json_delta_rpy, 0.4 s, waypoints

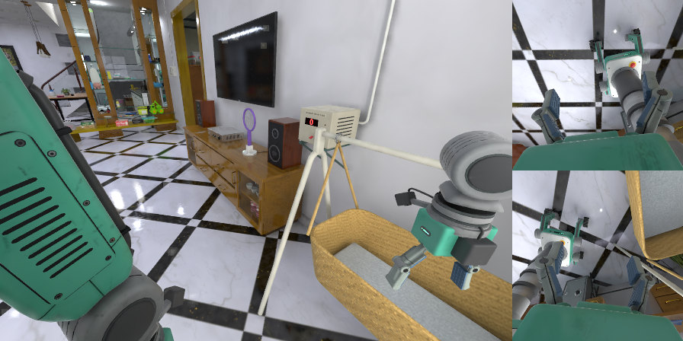R 380 -289 937, 0 0 -100, 0 -100 0, 95. L 270 142 833, 0 0 -100, 0 -100 0, 116. Base. Head 0 24. Camera 135 -2 1256, 91 0 -41, 0 -100 0

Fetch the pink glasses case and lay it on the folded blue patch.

{"right": {"position": {"x": -0.4, "y": -1.2, "z": -0.3}, "rotation": {"roll": 0.1, "pitch": -0.1, "yaw": 0.2}}, "left": {"position": {"x": -0.2, "y": -1.1, "z": 0.3}, "rotation": {"roll": 0.1, "pitch": -0.1, "yaw": 0.0}}, "base": {"forward": 5.1, "left": 41.5, "turn_left": 9.3}}
